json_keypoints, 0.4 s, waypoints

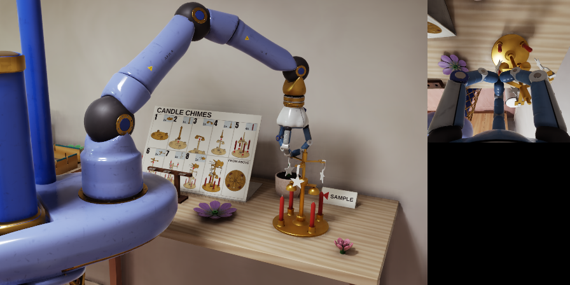R 603 -8 201, 0 0 -100, 1 -100 0, 5, tips 0 -10 133, 10 5 133, -9 6 133. Base. Camera -286 -985 598, 52 81 -27, 85 -53 1
{"arm": {"points": [603.1, -8.1, 320.6, 603.0, 4.6, 200.6, 603.3, -20.4, 200.6], "thumb": [0.0, -9.8, 132.6], "index": [9.6, 5.3, 133.1], "middle": [-9.1, 5.8, 132.7]}, "base": [0.0, 0.0, 0.000]}

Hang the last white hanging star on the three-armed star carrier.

{"arm": {"points": [603.3, -8.0, 318.8, 603.1, 2.2, 198.8, 603.6, -17.8, 198.8], "thumb": [0.0, -7.7, 130.6], "index": [5.4, 2.2, 129.6], "middle": [-4.3, 4.4, 129.7]}}
